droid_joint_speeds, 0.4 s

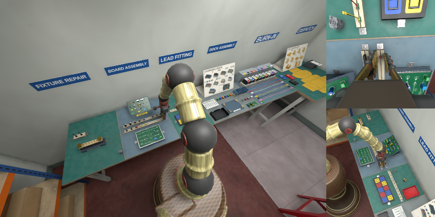R joints 11 27 32 92 0 28 83, 574 -104 844, 0 0 -100, -100 6 0, 20. Torso joints 257. Base. Camera 46 158 1742, 55 -26 -79, -43 -90 0

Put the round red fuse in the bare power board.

[0.00, 0.02, 0.01, -0.01, 0.00, -0.02, 0.00, 0.95, 0.000, 0.000, 0.000, 0.000]
